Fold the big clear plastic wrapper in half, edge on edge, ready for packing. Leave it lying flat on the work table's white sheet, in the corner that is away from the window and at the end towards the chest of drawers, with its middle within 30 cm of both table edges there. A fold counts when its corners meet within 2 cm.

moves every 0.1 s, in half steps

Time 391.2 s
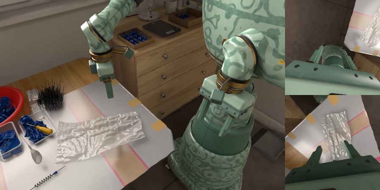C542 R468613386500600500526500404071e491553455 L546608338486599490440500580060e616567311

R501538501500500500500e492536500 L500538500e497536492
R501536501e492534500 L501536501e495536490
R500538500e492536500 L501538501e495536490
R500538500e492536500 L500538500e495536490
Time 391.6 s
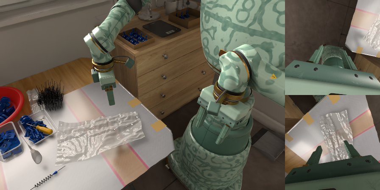C542 R468622386500600500526500404071e489561455 L546616338486599490440500580060e615575309

R500538500e490536502 L500538500e497538492
R500540500e490536502 L501540501e497538492
R501538501e490536502 L501538501e495538490
R501538501e490538502 L500540500e495538490
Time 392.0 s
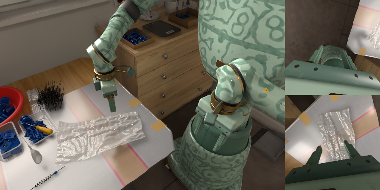C542 R468630386500600500526500404071e487569456 L546625339486599490440500580060e614584307

R500540500501500499500e492538500 L500540500e495538490
R500540500e490536499 L500538500e495538490
R500538500500500500500e489534503 L500538500e494538489
R500536500e487536505 L500538500e492538488
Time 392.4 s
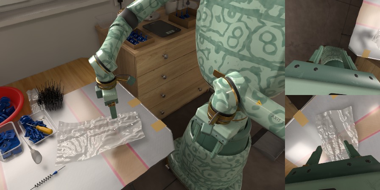C542 R468639386500600500526500404071e484577456 L546634338486599490440500580060e613592305

R501536501e487536505 L500536500e492538488
R500530500e486532503 L501532501e491536486
R500520500e486524503 L500522500e488528484
R500510500e489510503 L500510500e491512486
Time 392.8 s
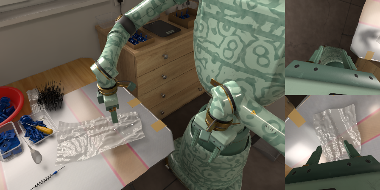C542 R468645386500600500526500404071e481584457 L546640338486599490440500580060e611600302

Re496498502 Le495500493
hold
hold
hold
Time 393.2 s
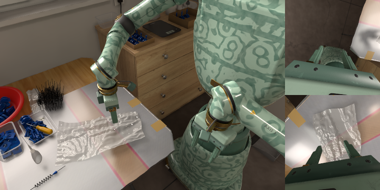C542 R468645386500600500526500404071e481583457 L546640338486599490440500580060e610599301

hold
R500506494
R498514487499500501500
R495526482
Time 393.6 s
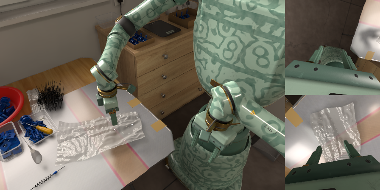C542 R468648384500600500526500404071e481584456 L546640338486599490440500580060e610599301

R495536479
R495540482
R497538486
R498528490
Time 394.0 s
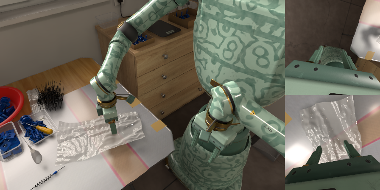C542 R466656380500600500526500404071e484588450 L546640338486599490440500580060e610599301

R500516497
R501508501
hold
hold
hold
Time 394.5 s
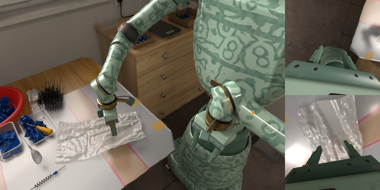C542 R466658380500600500526500404071e484589449 L546640338486599490440500580060e610599301

R500506500
R500518500
R500524500501500501500
R500522500
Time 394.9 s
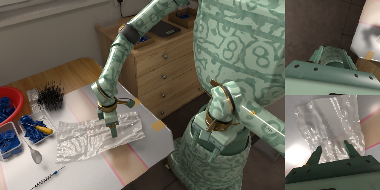C542 R466661380500600500526500404071e485590448 L546640338486599490440500580060e610599301

R500516500
R500512500
R500508500500500500497
R501504501500500500509
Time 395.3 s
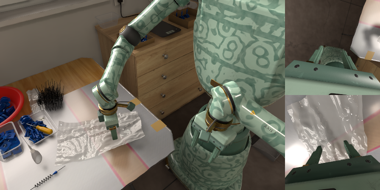C542 R466664380500600500526500404068e486591447 L546640338486599490440500580060e610599301

R501502501
hold
hold
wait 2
R503502503500502500500
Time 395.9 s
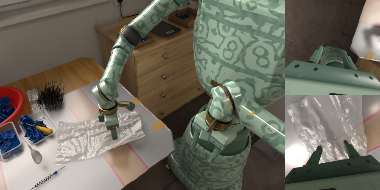C542 R466664380500600500526500403070e486591447 L546640338486599490440500580060e610599301

R510502504500506500500
R519502506501514501500
R527502506503522500500
R534502507501528499500
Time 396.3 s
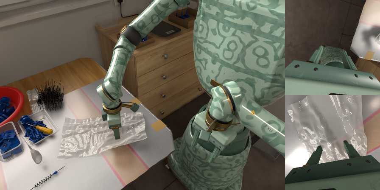C542 R471664381500600500513500401070e487592449 L546640338486599490440500580060e610599301

R537504507500532500500
R533502506501532499500
R524502503503532500500
R517504499503534500500
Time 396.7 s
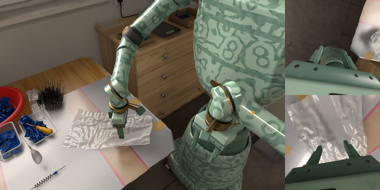C542 R477664381500600500489500401070e488594451 L546640338486599490440500580060e610599301

R513504498501534499500
R508504497500534500500
R506502497501534501500
R506502497503532500500
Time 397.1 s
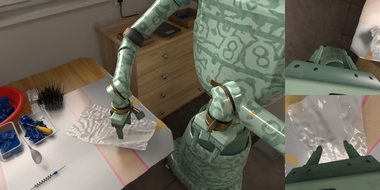C542 R478664380500600500464500407070e489595451 L546640338486599490440500580060e610599301

R507502495501532499500
R507502498501534499500
R506502503501534501500
R504502504501534501500
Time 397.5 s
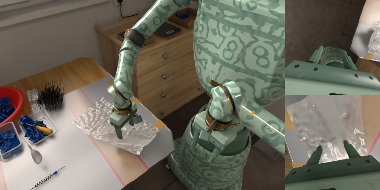C542 R480664380500600500442499419070e490596450 L546640338486599490440500580060e610599301

R506502505501534499500
R506502505501532499500
R505504507501530499500
R505502507503526500500
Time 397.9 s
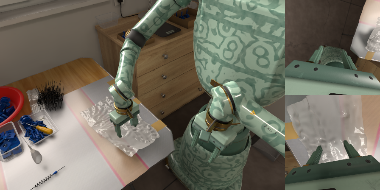C542 R481664380500600500425500434070e491596451 L546640338486599490440500580060e610599301

R503502506503518500500
R503502503500510500500
hold
R500502503501502499500
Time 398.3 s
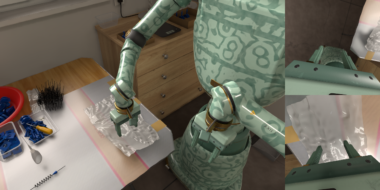C542 R481664381500600499420500439070e492597452 L546640338486599490440500580060e610599301

hold
hold
R501496501 L491502510499500501500
R501488501 L480504522497500503500
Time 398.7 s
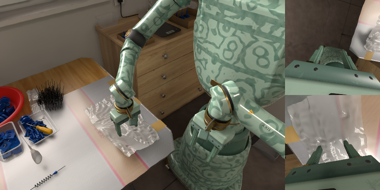C542 R481663381500600500420500440070e491597452 L545641340486598489440500580060e609600302

R499476501 L464508537497500506500
R494468500500500500495 L451512550495500509500
R483466501 L442516561492500509500
R469470501500500500493 L437516567493500510500
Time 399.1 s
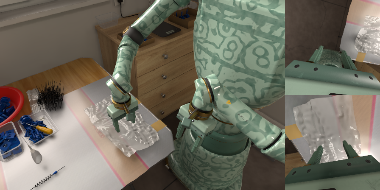C542 R478657381500600500420500440058e489594453 L533644351480597485440500580060e599604312

R452478502 L435516568493500510500
R436486502500500500490 L435516568493500510500
R428492502 L434516570493500510500
R424496504500500500492 L435516568492500512500e440492557
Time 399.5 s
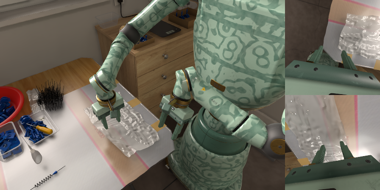C542 R464654382501600500420500439040e486591451 L519648366474594479439501580060e586607326

R427500503 L437516567494502513500e440486554
R434502502501502501497 L438516565495502512500e446484556
R448510501 L449522553495500509500e456484552
R463520502 L461530540496500507500
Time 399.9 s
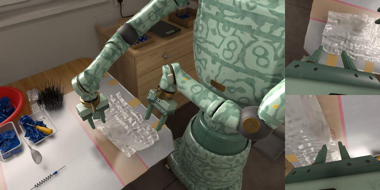C542 R451656382501600501420501440037e484588445 L507653379468591474439501579060e574603339

R480526501 L477536525
R494528500 L491538510
R500522500 L497530503
R500514500 L500520500
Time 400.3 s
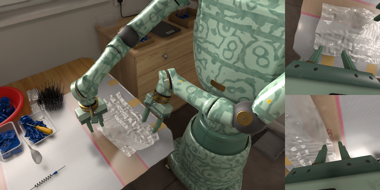C542 R449662382500600501420501440037e485589442 L504660381466591474440500580060e572602343

R500508500 L501510501
R501502501
hold
hold
R500500500 L500500500
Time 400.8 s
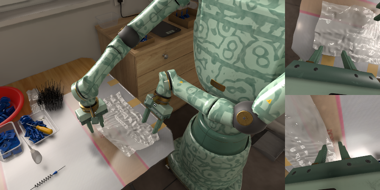C542 R449662382500600501420501440037e485590442 L504661381466591475440500580060e572602343

R501508499499500501500 L500506500
R501514499 L503510500500502500500
R500510500
R500504500
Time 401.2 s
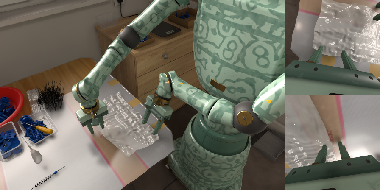C542 R449664382500600500420500440037e486590442 L505663381466591475440500580060e572603343

R500506500 L500500500
R500504500500498500493
R503504503 L499502499
R504502504499500501488
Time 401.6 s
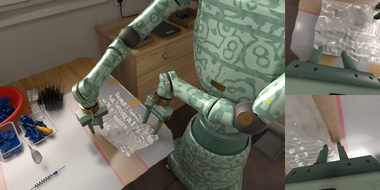C542 R449664382500600500420500439030e486590441 L505663381466591475440500580060e572603343

R507502504
R507504504500500500495 L499502501
R506504505
R506504505500500500493
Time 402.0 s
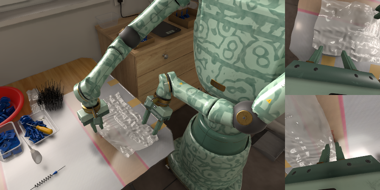C542 R450664383500600500420500440018e486590443 L504664381466591475440500580060e572602343

R507504507 L500500500
R509504505500500500494 L500502500
R510504507500500500494 L499502499
R509504508
